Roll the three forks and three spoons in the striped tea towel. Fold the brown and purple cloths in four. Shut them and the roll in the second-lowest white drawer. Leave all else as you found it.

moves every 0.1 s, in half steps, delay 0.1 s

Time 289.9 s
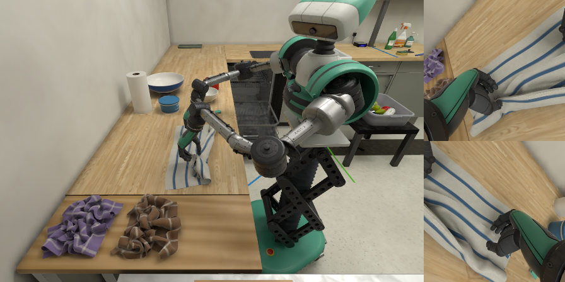C535 R476653496534594501406534497027t515526624i521568625m504568626r488569621l473571609e541601558 L477653443531595501595469503027t515474625i521432625m504432625r488432622l473430609e537604375

R472490498498502528500 L488478492499502521500
R467496497499500521500 L478492491499502518500
R463500499499500516500 L465502487499502516500
R460504499499500516500 L455506483499502516500
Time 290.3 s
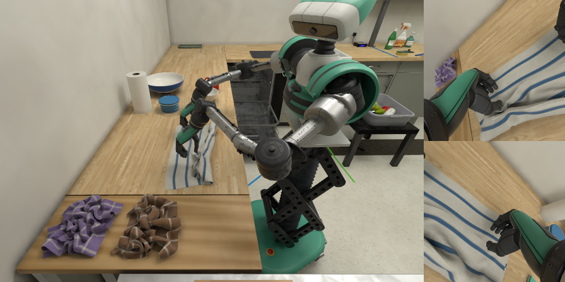C535 R469651496516599501401516498027t515526624i521568625m504568626r488569621l473571609e543601560 L473649442516599500599484502027t515474625i521432625m504432625r488432622l473430609e539603372

R460504499499500516500 L453508484499502516500
R462504497499500516500 L454510485501500517500e499498499
R466506499499500516500e494500495 L457514488501500514500
R472510501500500511500 L464518489500500511500
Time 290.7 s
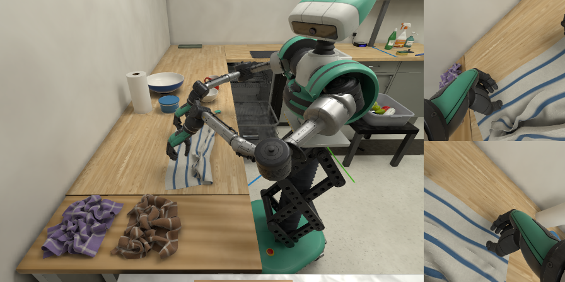C535 R460652496505600500400505498027t515526624i521568625m504568626r488569621l473571609e542602558 L463651438505600500600495501027t515474625i521432625m504432625r488432622l473430609e539603371

R477514501499500507500 L473528494
R482524499499500504500 L481538497499500504500
R490528499 L489540498500500503500
R497528500 L496532499
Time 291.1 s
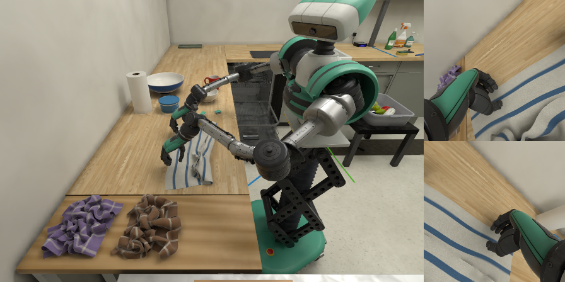C535 R455656496501600500400501498027t515526624i521568625m504568626r488569621l473571609e541603556 L457658437502600499600498500027t515474625i521432625m504432625r488432622l473430609e539605373

R500518500 L501520499
R500508500
L500500500
hold
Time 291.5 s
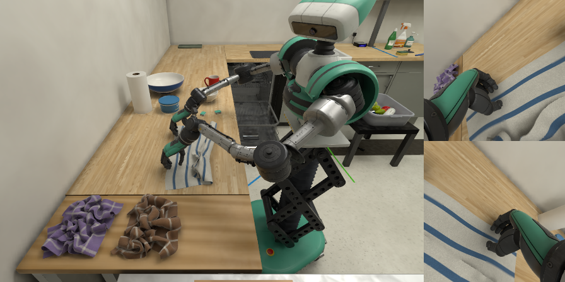C535 R455660496501600500400501498027t515526624i521568625m504568626r488569621l473571609e541604555 L457661437501600500600499500027t515474625i521432625m504432625r488432622l473430609e539607373

L500500500
R500502500 L500502500
R500504500 L500504500
R501506499 L500506500
R501508499 L501508501
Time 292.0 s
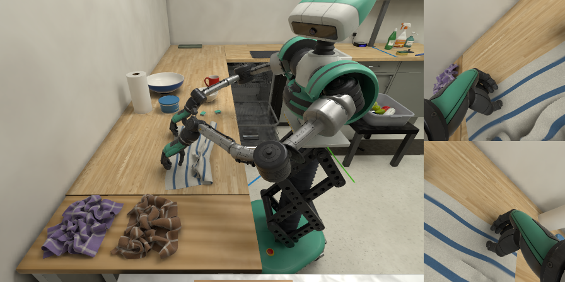C535 R455660496501600500400501498027t515526624i521568625m504568626r488569621l473571609e541605555 L457662437501600500600499501027t515474625i521432625m504432625r488432622l473430609e539607374

R501508501 L501508501
R501508501 L500508500
R501510501 L500510500
Li500501501
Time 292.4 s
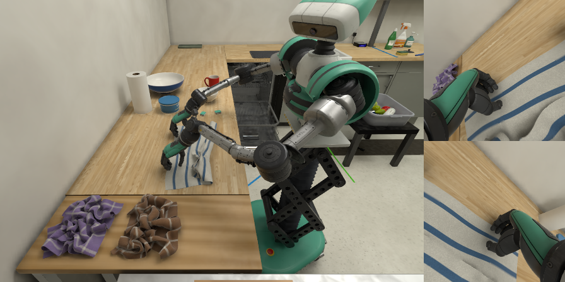C535 R455661495500600500400500498027t515526624i521568625m504568625r488569621l473571609e541605555 L457663437500600500600500500027t515474625i521432625m504433625r488432622l473430609e539607374

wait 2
Lt501500499
R501512501 L503512500
Rt499499500 Li500499500
hold
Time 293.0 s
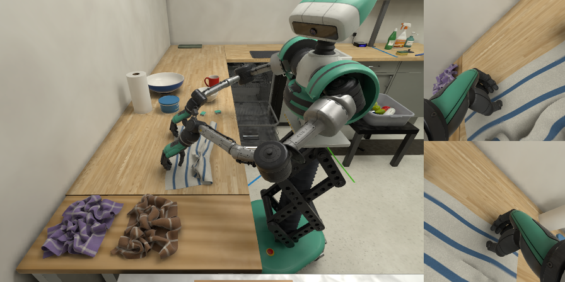C535 R455661495500600500400500498027t515526624i521568625m504568625r488569621l473571609e541605555 L457663437500600500600500500027t515474624i521433626m504432625r488432622l473430609e539607374

Ri499500501
Li501499500
Rm501500500 Lt500499500i500502500r500504500l500504500
Lt500494499i500504499m500502499r500506500l500506500
Rt500505500i501494500m500495500r500495500l500495500 Lt501488497i500507498m500503499
R503510503 L504510498t501483496i500510498m500505499
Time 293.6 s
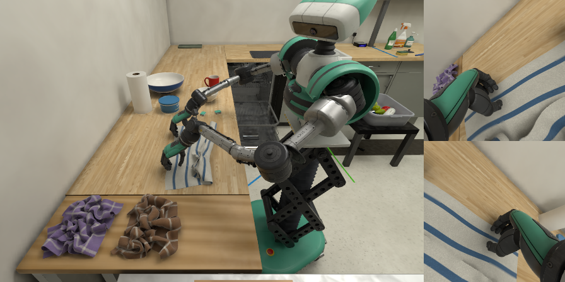C535 R455661495499600500400499498027t514526624i520567626m505567625r488569621l473571609e541605555 L457663437500600500600500500025t516473624i521433625m504433625r488435622l472433610e540608374

R506510503i501493500m499495500r500495500l500495500 L506510500t501486496i500508498r500502500l500502500
R507512501t500504500i500493500m500495500r500495500l500495500 L506508500i500506499m500504500r500502500l500502500
R507512501t500504500i500493500m500495500r500495500l500495500 L507508498t500495499i500504499m500503500r500503500l500503500
R507510501t500504500i500493499m500495500r500495500l500495500 L507508498i500504499m500503500r500503500l500503500
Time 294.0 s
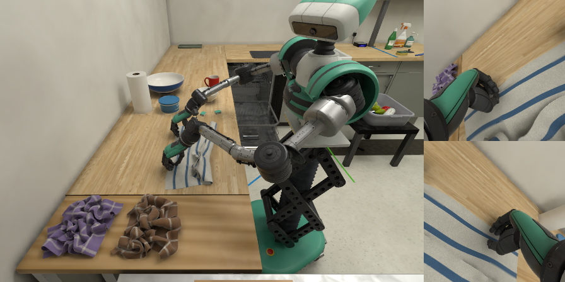C535 R455661495499600500400499498016t515531624i521561626m504562625r488563622l473565609e541605555 L457663437500600500600500500001t517456619i521443623m504438623r488438622l472436609e540608374

R509510502t500504500i500499499m500495500r500495500l500494500 L506510500t500496499m500502500r500503500l500503500
R507510501t500504500m500495500r500495500l500494500 L504510498i500505499m500502500r500503500l500503500
R507510501t500504500m500495500r500495500l500494500 L507510498t500496498m500502500
Rt500504500m500495500r500495500l500494500 Lt500495498r500502500l500502500
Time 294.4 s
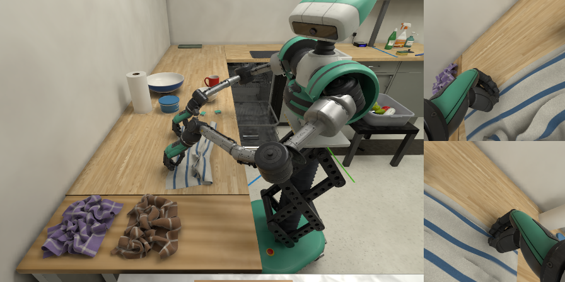C535 R456661495500600500400500498005t515536624i521557625m504555625r488556622l472557610e542605556 L458663437500600500600500500000t517455620i521444623m504442623r488442622l472440609e540608373

R504510501t501504500m500495500r500495500l500494500 L507512498i499505499m500502500r500502500l500502500
R506510503t501505500m500495500r500495500
R506510503t501505500m500495500r500495500 L506510497t501494499i499506499m500502500r500502500
Rt501506500m500500499 Ll500501500
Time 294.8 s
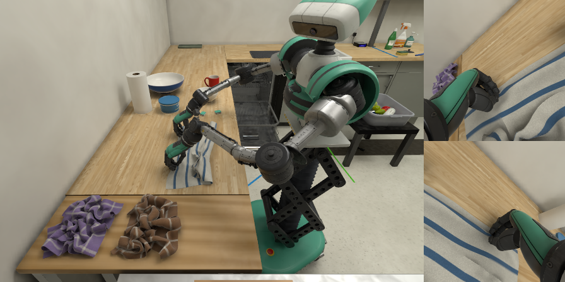C535 R457661495500600500400500498000t514539625i521558625m504551626r488550622l472550610e542605556 L459663437500600500600500500000t516455620i521445623m504444623r488444622l472443610e540608373

Rm500500499l500499500 L503512497t501494498i500507498m500502500l500501500
Rt501509497i500496499m501496498l500500499 Lt501493497i500508498m500503500r500502500l500503500
Rt502516493i499492497m501492497r500501500
Rt502521490i499489496m501490496l500501500 Lr500502500
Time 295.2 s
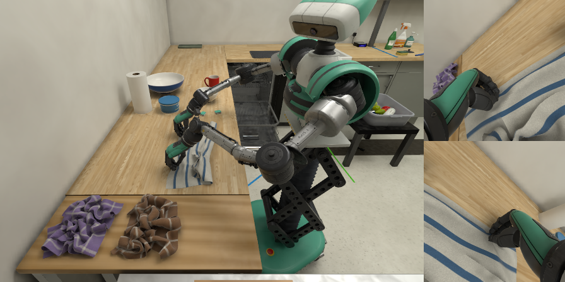C535 R458661495500600500400500498000t515542625i521558625m504552626r488547622l472549609e542605556 L459663437500600500600500500000t516454620i521445624m504445623r488446622l472444610e541608373

Lt501493497i499508497m500502499r500502500
Ll500501500
R501510501
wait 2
R504500501 L504502498
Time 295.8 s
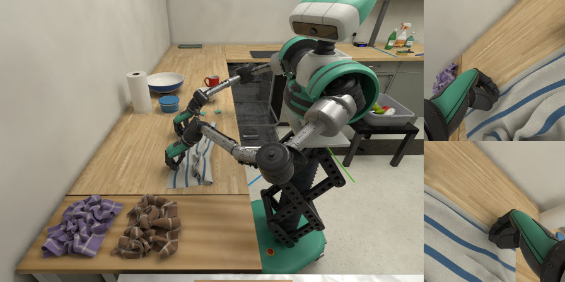C535 R457661495500600500400500498000t516543624i521556625m504550626r488548622l472550609e542605556 L459663437500600501600500500000t515453620i520446624m504447623r488449622l472447610e541608373

R507488501 L507490498
R511470502t501519492 L511474500
R516456501 L517458499t502493498
R523454499 L521456501
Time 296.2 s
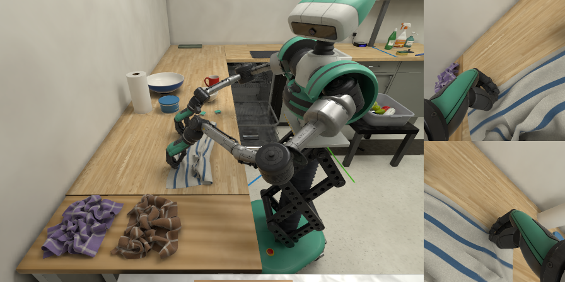C535 R459657495500600500400500498000t517544624i521556625m504550626r488548622l472550609e543605558 L461660437501600500600499500000t515453620i520446624m504447623r488449622l472447609e541607371

R527458500 L523464499t500510505i501499501m500498502r500503500l501503500
R518474501 L516480501t501506504i501502501m500501502r500504500l501504500
Lt501504504i500503501m500502502r500500499l500502500
L500500500t501499501i500504500m500501501l500498500
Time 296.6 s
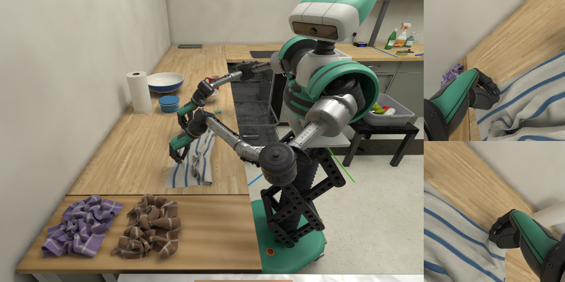C535 R464650495500600500400500498000t517544624i521556625m504550626r488548622l472550609e544602561 L464653437501600500600499501000t515459624i521446626m504447625r488452622l473450610e542605369

Lt501492497i499505498m500502499
Lt502483494i499510496m501505498
Lt502481492i499511495m501506497
Lt501490496i500507497m500503499
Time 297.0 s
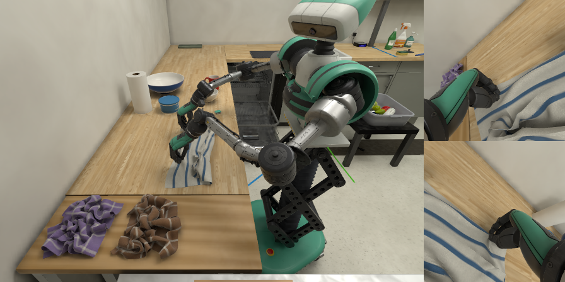C535 R463650495501600500400501498000t517544624i521556625m504550626r488548622l472550609e544602561 L464653437501600500600499501000t515456624i521447626m504449625r488449621l472447610e542605369

L500500503t501496498i500504499m500498500r499496501l499497500
L499500504t500510500i500491500m499488501r500491501l499489501
L496500507t500523501i501482501m500482502r500480501l500480500
L495502509t500525501i501480500m500481500
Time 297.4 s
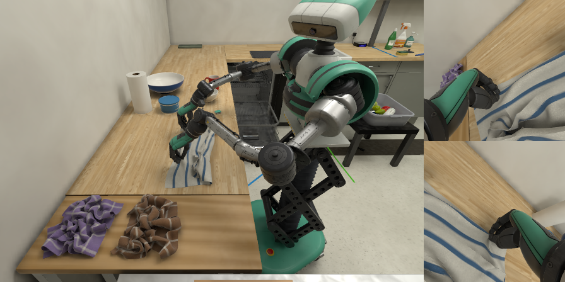C535 R463650495501600500400501498000t517544624i521556625m504550626r488548622l472550609e544602561 L464653437501600500600499501001t515459623i521444626m504443625r487443622l471440610e541605369

L496504510i500485500m500486500r500490499l501491499
L496504510t500507500i499494499m500493499r500493499l501493499
L498504509
L497506506
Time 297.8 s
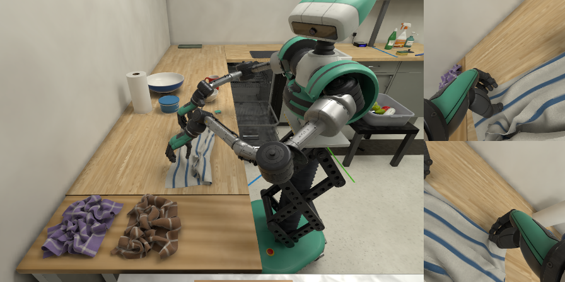C535 R463650495501600500400501498000t517544624i521556625m504550626r488548622l472550609e544602561 L463654440501600500600499500040t515481624i521426626m504426625r487428621l473425609e540606371

L497510506500502500500l500499500
L497512506
L497512503500502503500
L499512501500502503500
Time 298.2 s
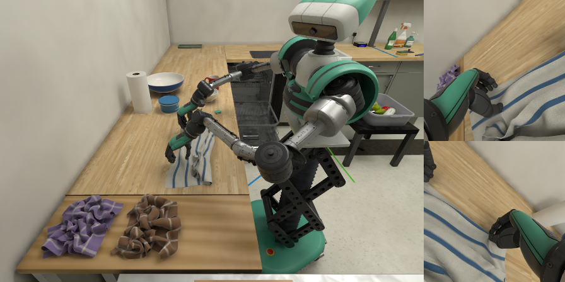C535 R463650495501600500400501498000t517544624i521556625m504550626r488548622l472550609e544602561 L462656441501600500600499499040t515481624i521426625m504426625r487425621l473423609e540607372

L500512500
L500512500
L500512500
L500512500
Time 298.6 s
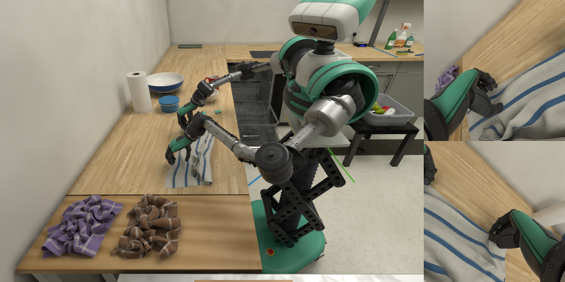C535 R463650495501600500400501498000t517544624i521556625m504550626r488548622l472550609e544602561 L462659441500600500600500499040t515481624i521426625m504426625r487425621l473423609e540608373

L500510500
L500508500
hold
hold
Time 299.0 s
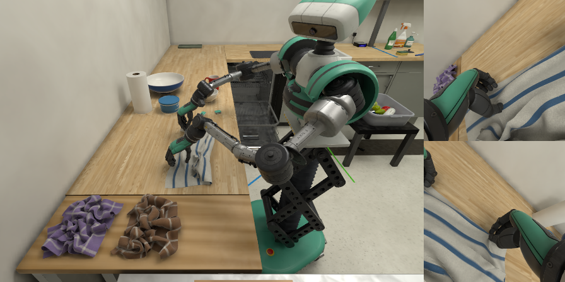C535 R463650495501600500400501498000t517544624i521556625m504550626r488548622l472550609e544602561 L462661441500600500600500499040t515481624i521426625m504426625r487425621l473423609e541609373

L503500500
hold
hold
L500502500
L500504500
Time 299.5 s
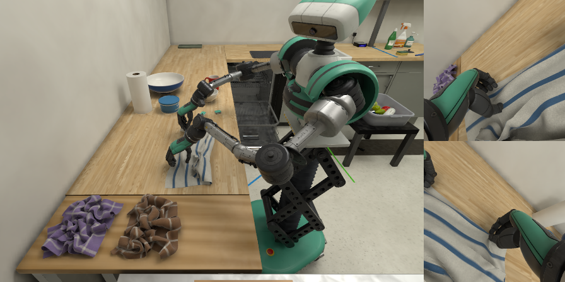C535 R463650495501600500400501498000t517544624i521556625m504550626r488548622l472550609e544602561 L462661441500600500600500499040t515481624i521426625m504426625r487425621l473423609e541609373

L500508500
L500508500
L500508500
L500508500
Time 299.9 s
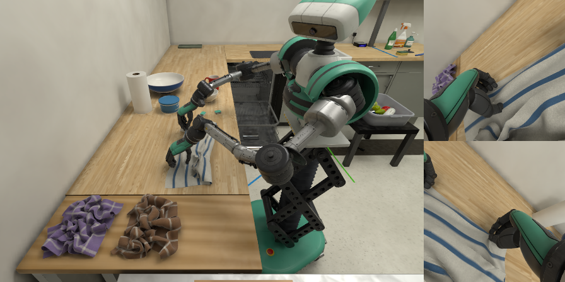C535 R463650495501600500400501498000t517544624i521556625m504550626r488548622l472550609e544602561 L462663441500600500600500499040t515481624i521426625m504426625r487425621l473423609e541609373

L501510499i500499500
Lm500499500
Lt501500500
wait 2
Lt501496500i500503500m500503500r500504500l500504500
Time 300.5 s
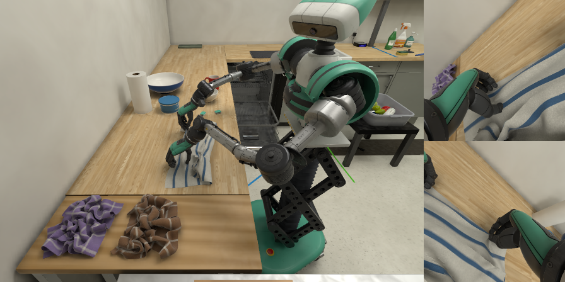C535 R463650495500600500400500498000t517544624i521556625m504550626r488548622l472550609e544602561 L462663441500600500600500499040t515481624i521426625m504426625r487425621l473423609e541609373

Li500504500m500504500r500505500l500505500
L503508500t500495500l500505500
Li500504500m500504500r500505500l500505500
Lt500496500i500504500m500504500r500505500l500505500
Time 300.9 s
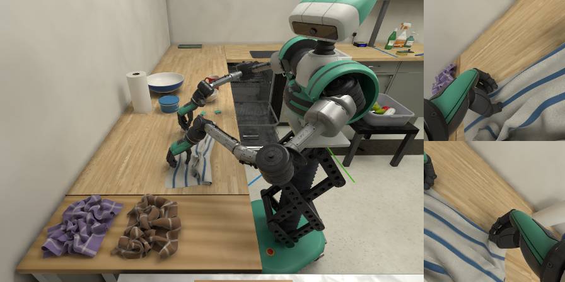C535 R463650495500600500400500498000t517544624i521556625m504550626r488548622l472550609e544602561 L463663441500600500600500499034t514479624i521429625m504430625r487430621l473428609e541609373

Lt501495500i500504500m500504500r500505500l500505500
Li500504500m500504500r500505500l500505500
Lt501494500i500504500m500504500r500505500l500505500
Lt501494500i500504500m500504500r500505500l500505500
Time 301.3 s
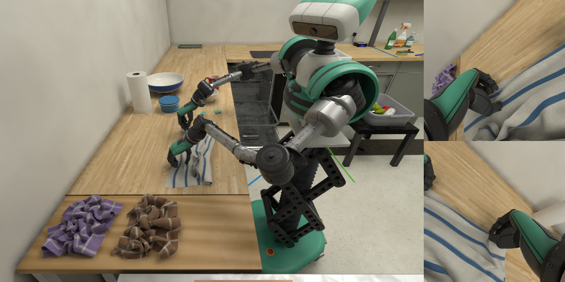C535 R464650495500600500400500498000t517544624i521556625m504550626r488548622l472550609e544602561 L463663441500600500600500499028t514477625i521434625m504434625r487436621l472435609e541609373

L499508499t501493499i500504500m500504500r500505500l500505500
Lt501492499i500504500m500504500r500505500l500505500
L499506499i500504500m500504500r500505500l500505500
Lt500494500i500504500m500504500r500505500l500505500
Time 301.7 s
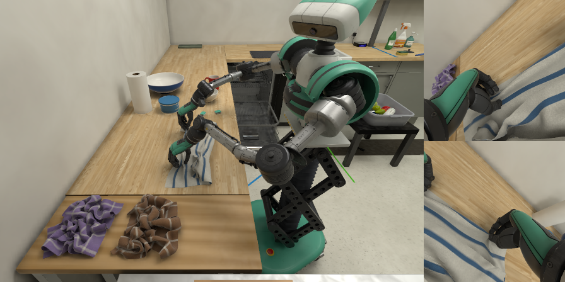C535 R463650495500600500400500498000t517544624i521556625m504550626r488548622l472550609e544602561 L463663441500600500600500499018t515472624i521438625m504439625r487443622l472441609e541609373

L501508499t500495500i500504500m500504500r500505500l500505500
Lt500495500i500504500m500504500r500505500l500505500
Lt500494500i500504500m500504500r500505500l500506500
Lt500493500i500505500m500504500r500505500
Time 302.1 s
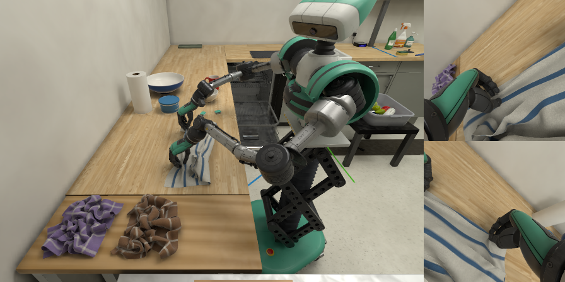C535 R464650495500600500400500498000t517544624i521556625m504550626r488548622l472550609e544602561 L463663441500600500600500499010t515468625i521443625m504444625r487449622l472447609e541609373

Lt500493499i500505500m500505500l501503500
Lt500491499i500505500m500505500
L497508497t500490499i500505500m500505500
Li500506499m500505500
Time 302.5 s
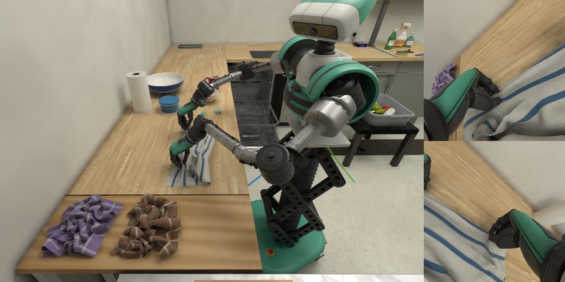C535 R464650495500600500400500498000t517544624i521556625m504550626r488548622l472550609e544602561 L463662441500600500600500499002t515466625i521448626m504449625r487453622l473451609e541609373

L500506497t500490499
L500508497t501487496i499505498m500502499
Lt502478493i499509497m501504498
L500508497t503471489i499512495m501507497
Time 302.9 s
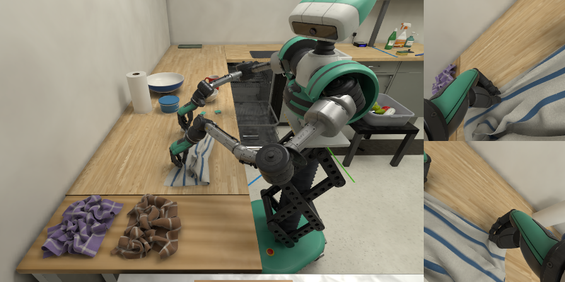C535 R463650495500600500400500498000t517544624i521556625m504550626r488548622l472550609e544602561 L463662441500600500600500499000t514465626i521451625m504452626r487453622l473451609e541609373

hold
hold
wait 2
L503508497
hold
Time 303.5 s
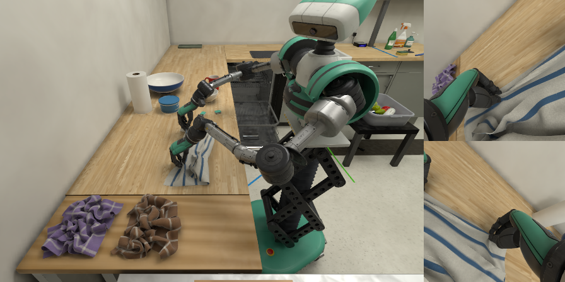C535 R463650495500600500400500498000t517544624i521556625m504550626r488548622l472550609e544602561 L463662441500600500600500499000t515463626i524452625m504452626r487453622l473451609e541609373

L503506497
L504508498
hold
L504508498
hold
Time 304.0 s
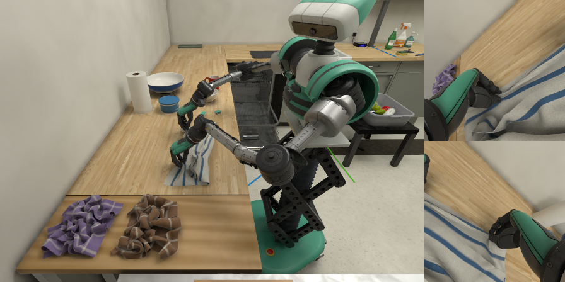C535 R463650495500600500400500498000t517544624i521556625m504550626r488548622l472550609e544602561 L463662441499600500600501499000t515463626i524452625m504452626r487453622l473451609e541609373

L506508497
hold
L504508498
L506508500
hold
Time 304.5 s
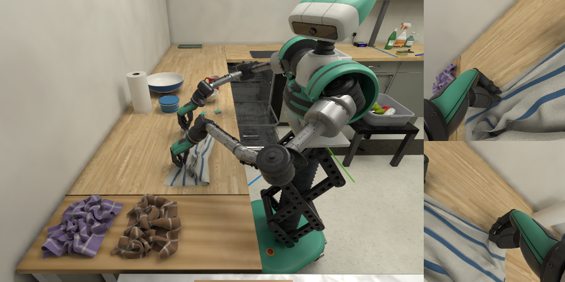C535 R463650495500600500400500498000t517544624i521556625m504550626r488548622l472550609e544602561 L464662441499600500600501499000t515463626i524452625m504452626r487453622l473451609e542609372

L504508498
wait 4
R501496499 L504498498
R504490498 L507486498
R508484500 L510472498
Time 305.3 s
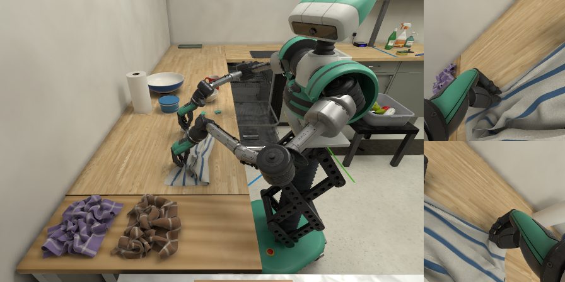C535 R464650495501600500400501498000t517544624i521556625m504550626r488548622l472550609e544602561 L464662441500600500600500499000t515463626i525452625m504452626r487453622l473451609e542609372

R516480501 L511462500
R524478500 L518462501
R530476500 L524468500
R538476500 L531474502
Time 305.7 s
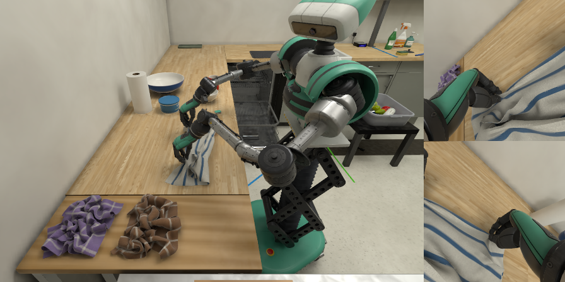C535 R467646495500600500400500498000t517544624i521556625m504550626r488548622l472550609e545601563 L467655441500600500600500499000t515463626i525452625m504452626r487453622l473451609e542608370

R542476498 L534476501
R544476500 L537480501
R544478500 L537484501
R543480501 L537486501
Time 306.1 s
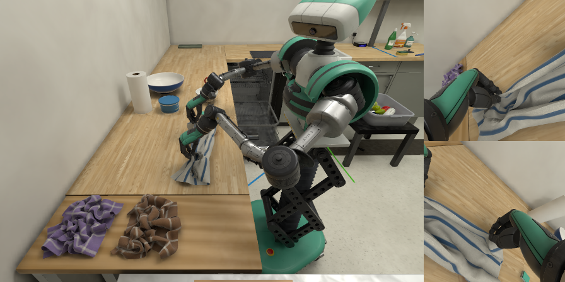C535 R476641495500600500400500498000t517544624i521556625m504550626r488548622l472550609e547600566 L475650441500600500600500499000t515463626i525452625m504452626r487453622l473451609e544607367

R544484500 L537488501
R542488498 L535492500e508492486
R542492498 L535494500
R544496500 L537496501
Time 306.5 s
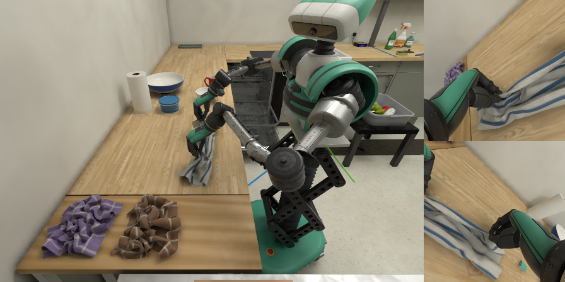C535 R485638495500600500400500498000t517544624i521556625m504550626r488548622l472550609e550599570 L482648441500600500600500499000t515463626i525452625m504451626r487453622l473451609e546606364

R547500499e515494516 L537500501m501508496
R547504499 L535502500
R547506499 L535502500
R545508501 L535502500
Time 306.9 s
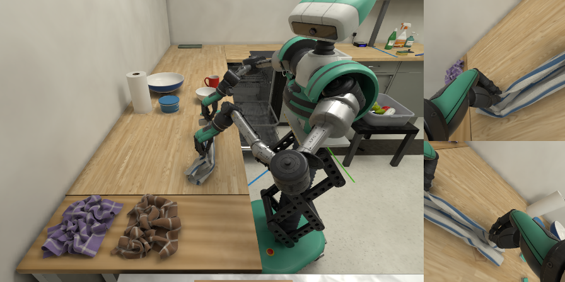C535 R494638495500600500400500498000t517544624i521556625m504550626r488548622l472550609e554599573 L490648441500600500600500499000t515463626i525452625m505451626r487453622l473451609e548606362

R545510501 L534502501
R544510500 L533504500
R544512500 L530506500
R541516500 L530506500
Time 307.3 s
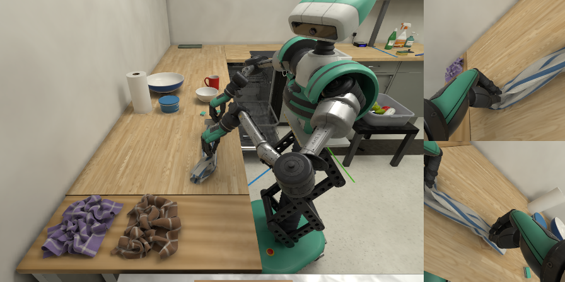C535 R504640495500600500400500498000t517544624i521556625m504550626r488548622l472550609e557599575 L497649441500600500600500499000t515463626i525452625m505451627r487453622l473451609e551607360

R541520500 L530506500
R541522500 L527508500
R538522500 L524508500
R533520500 L521508501
